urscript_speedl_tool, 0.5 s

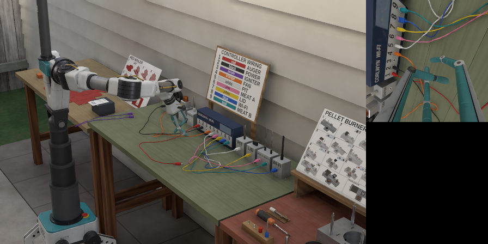R 12 1242 2734, 40 91 13, -86 42 -27, 46, tips 0 53 154, 15 9 199, -15 8 199. Base. Camera 1330, 0 40 92, 100 0 0

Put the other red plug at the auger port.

speedl(in_tool([0.179, 0.119, -0.051, -0.01, 0.15, 0.33]), a=5)
rq_move(188)
set_thumb([0.000, 0.000, 0.000])
set_index([0.000, 0.000, 0.000])
set_middle([0.000, 0.000, 0.000])
set_base([0.000, 0.000, 0.000])
